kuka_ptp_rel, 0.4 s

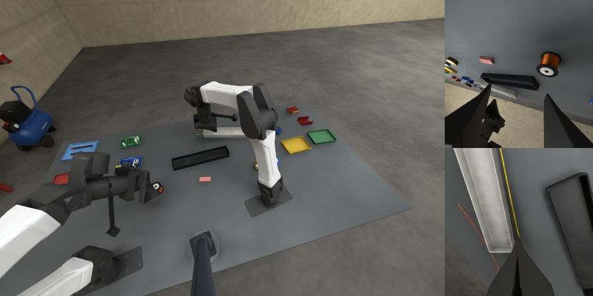R joints 21 24 83 65 97 -50, 438 -213 92, 17 -6 -98, -93 32 -18, 0. L joints 34 -37 139 37 71 0, 223 125 115, 33 -61 -72, 70 67 -24, 75. Camera -90 -29 640, 58 -24 -78, -38 -92 0

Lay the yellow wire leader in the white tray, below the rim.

R: PTP_REL {A1 -8.56, A2 5.51, A3 -5.11, A4 -0.72, A5 -0.16, A6 -3.86}
